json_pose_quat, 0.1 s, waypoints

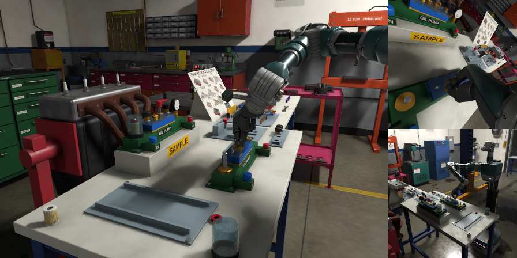R 485 -165 99, 0 -1 -100, 65 -76 0, 0, tips 14 42 124, 23 50 125, 6 50 125, -10 41 59, -21 40 54. Base. Camera 268 651 392, 41 -87 -28, -91 -42 -1
{"arm": {"position": [0.485, -0.165, 0.099], "rotation": [0.002, 0.939, 0.345, -0.002], "gripper": 0.000, "thumb": [0.014, 0.042, 0.124], "index": [0.023, 0.050, 0.125], "middle": [0.006, 0.050, 0.125], "ring": [-0.010, 0.041, 0.059], "little": [-0.021, 0.040, 0.054]}, "base": [0.000, 0.000, 0.000]}

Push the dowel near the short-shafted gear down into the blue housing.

{"arm": {"position": [0.485, -0.165, 0.089], "rotation": [0.002, 0.938, 0.345, 0.001], "thumb": [0.016, 0.051, 0.120], "index": [0.022, 0.045, 0.123], "middle": [0.006, 0.046, 0.123], "ring": [-0.010, 0.041, 0.057], "little": [-0.021, 0.041, 0.052]}, "base": [0.000, 0.000, 0.001]}
